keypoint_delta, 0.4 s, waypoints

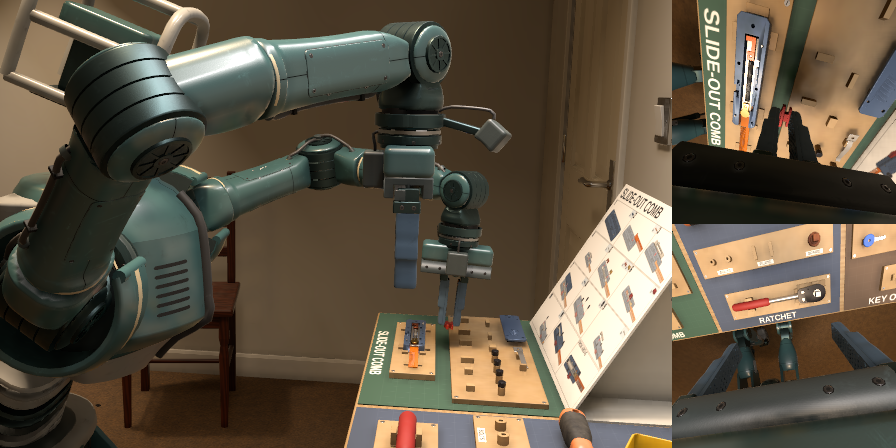R 74 181 802, 0 100 0, -8 0 -100, 110. L 191 375 1256, -8 100 -3, 99 7 -12, 13. Base. Camera 432, 0 18 98, 100 -2 0

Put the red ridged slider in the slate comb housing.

R500500500 L445511521466497493492496491 B500500500
